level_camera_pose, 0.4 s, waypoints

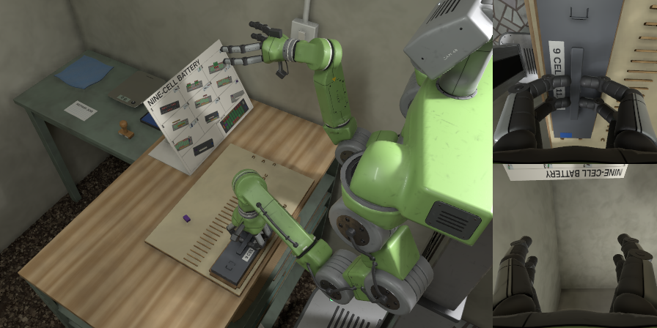R -19 661 1048, -84 18 51, -52 0 -85, 126, tips 18 -74 147, 18 74 147, -18 74 147, -18 -74 147. L 3 1084 665, 0 100 0, -86 0 50, 10, tips 18 14 129, 18 -12 130, -18 -13 130, -18 13 130. Base. Camera 1120, 0 75 67, 100 0 0
R495665512416518551448500415126t500500500i500500500m500500500r500500500 L501771416500600500414500550010t500500500i500500500m500500500r500500500 B500500500

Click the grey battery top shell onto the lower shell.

L501770416500600500414499550012t500501500i500499500m500499500r500501500
